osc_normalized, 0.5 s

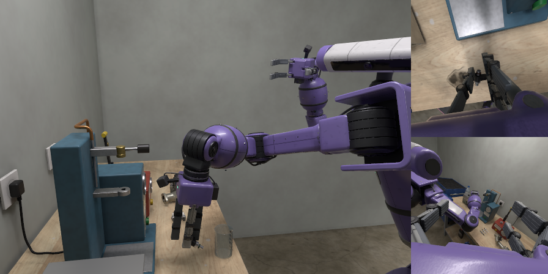R 407 -125 516, 5 99 -10, 100 -4 7, 128. L 443 442 93, 11 10 -99, 72 -70 0, 24. Camera 29 929 509, 57 -79 -23, -81 -59 0

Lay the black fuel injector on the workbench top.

[0.000, 0.000, 0.000, 0.000, 0.000, 0.000, -1.00, -0.035, 0.005, -0.375, -0.150, 0.161, -0.013, 0.77]
